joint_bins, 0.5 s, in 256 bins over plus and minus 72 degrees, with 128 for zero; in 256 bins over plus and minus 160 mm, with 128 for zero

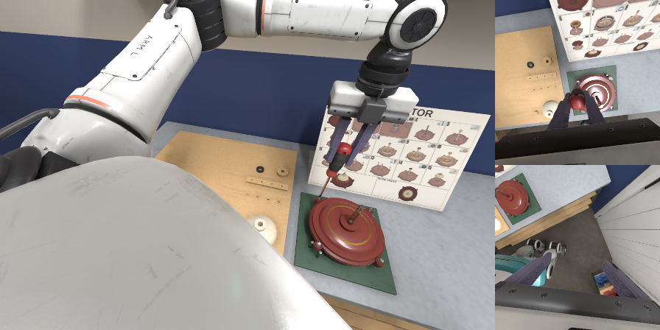R joints 18 132 14 105 -40 107 -159, 272 -379 430, 0 0 -100, 0 -100 0, 128. L joints 114 32 -106 88 110 -88 87, 496 158 227, 0 0 -100, 56 -83 0, 31. Torso joints 358. Base. Head 49 46. Camera 123 61 528, 45 53 -72, 76 -65 0

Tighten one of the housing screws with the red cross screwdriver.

128 128 128 128 128 128 128 255 127 128 127 129 127 129 131 0 127 128 128 128 128 128
